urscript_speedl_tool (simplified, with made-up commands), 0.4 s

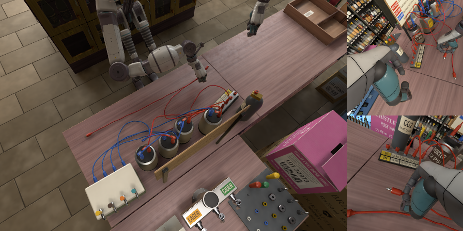R 233 1130 781, 14 99 6, 47 -1 -88, 0, tips 24 46 133, 28 64 135, 9 54 79. L 495 862 943, 0 100 0, 11 0 99, 11, tips 24 -36 133, 26 -80 135, 9 -55 93. Base. Camera 1184, 4 91 40, 100 -4 0

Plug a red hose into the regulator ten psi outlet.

right: speedl(in_tool([-0.001, 0.000, -0.029, 0.00, 0.00, 0.00]), a=5)
right: rq_move(255)
right: set_thumb([0.000, 0.000, 0.000])
right: set_index([0.000, 0.000, 0.000])
right: set_middle([0.000, 0.003, -0.001])
left: speedl(in_tool([0.000, 0.000, 0.000, 0.00, 0.00, 0.00]), a=5)
left: rq_move(232)
left: set_thumb([0.000, 0.000, 0.000])
left: set_index([0.000, 0.000, 0.000])
left: set_middle([0.000, 0.000, 0.000])
set_base([0.000, 0.000, 0.000])
